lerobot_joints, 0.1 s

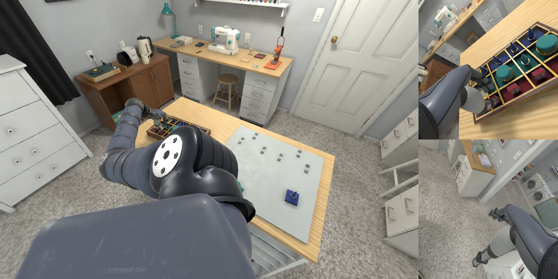R joints 103 39 -74 117 -107 98 -106, 496 -113 1293, 0 0 -100, 100 0 0, 96, tips 15 -12 123, 21 106 124, 4 106 125, -13 107 122, -28 104 102. L joints -49 29 87 64 73 -60 -41, -59 786 938, 0 1 -100, -62 -79 -1, 20, tips 14 -29 125, 23 -64 126, 6 -64 125, -10 -42 58, -22 -40 52. Torso joints 829. Base. Head 79 46. Camera 65 80 1542, 13 68 -72, 98 -19 0
{"right_j1.pos": 102.9, "right_j2.pos": 39.2, "right_j3.pos": -74.4, "right_j4.pos": 116.5, "right_j5.pos": -106.7, "right_j6.pos": 98.0, "right_j7.pos": -106.3, "right_grip.pos": 100, "right_thumb_x.pos": 14.9, "right_thumb_y.pos": -12.1, "right_thumb_z.pos": 123.1, "right_index_x.pos": 21.1, "right_index_y.pos": 105.7, "right_index_z.pos": 124.2, "right_middle_x.pos": 3.9, "right_middle_y.pos": 106.3, "right_middle_z.pos": 125.3, "right_ring_x.pos": -12.5, "right_ring_y.pos": 106.7, "right_ring_z.pos": 121.6, "right_little_x.pos": -28.1, "right_little_y.pos": 104.4, "right_little_z.pos": 102.2, "left_j1.pos": -48.7, "left_j2.pos": 28.6, "left_j3.pos": 87.5, "left_j4.pos": 64.5, "left_j5.pos": 72.8, "left_j6.pos": -59.9, "left_j7.pos": -40.8, "left_grip.pos": 21, "left_thumb_x.pos": 14.1, "left_thumb_y.pos": -28.6, "left_thumb_z.pos": 124.7, "left_index_x.pos": 23.4, "left_index_y.pos": -64.1, "left_index_z.pos": 125.7, "left_middle_x.pos": 6.0, "left_middle_y.pos": -63.6, "left_middle_z.pos": 125.4, "left_ring_x.pos": -10.2, "left_ring_y.pos": -42.4, "left_ring_z.pos": 57.8, "left_little_x.pos": -21.9, "left_little_y.pos": -40.4, "left_little_z.pos": 52.0, "t1.pos": 829.2, "forward.pos": 0.0, "left.pos": 0.0, "turn_left.pos": 0.0, "pan.pos": 79.2, "tilt.pos": 46.1}

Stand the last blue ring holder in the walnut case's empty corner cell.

{"right_j1.pos": 102.9, "right_j2.pos": 39.1, "right_j3.pos": -74.5, "right_j4.pos": 116.4, "right_j5.pos": -106.7, "right_j6.pos": 97.9, "right_j7.pos": -106.4, "right_grip.pos": 100, "right_thumb_x.pos": 14.9, "right_thumb_y.pos": -12.0, "right_thumb_z.pos": 123.1, "right_index_x.pos": 21.1, "right_index_y.pos": 105.6, "right_index_z.pos": 124.3, "right_middle_x.pos": 3.9, "right_middle_y.pos": 106.3, "right_middle_z.pos": 125.3, "right_ring_x.pos": -12.6, "right_ring_y.pos": 106.7, "right_ring_z.pos": 121.6, "right_little_x.pos": -28.2, "right_little_y.pos": 104.3, "right_little_z.pos": 102.2, "left_j1.pos": -49.3, "left_j2.pos": 25.7, "left_j3.pos": 85.4, "left_j4.pos": 76.7, "left_j5.pos": 69.6, "left_j6.pos": -61.7, "left_j7.pos": -32.0, "left_grip.pos": 23, "left_thumb_x.pos": 15.0, "left_thumb_y.pos": -28.4, "left_thumb_z.pos": 124.6, "left_index_x.pos": 23.4, "left_index_y.pos": -65.5, "left_index_z.pos": 125.9, "left_middle_x.pos": 6.0, "left_middle_y.pos": -64.4, "left_middle_z.pos": 125.3, "left_ring_x.pos": -10.2, "left_ring_y.pos": -39.4, "left_ring_z.pos": 62.7, "left_little_x.pos": -20.9, "left_little_y.pos": -39.5, "left_little_z.pos": 56.0, "t1.pos": 829.2, "forward.pos": 0.0, "left.pos": 0.0, "turn_left.pos": 0.0, "pan.pos": 79.1, "tilt.pos": 46.2}
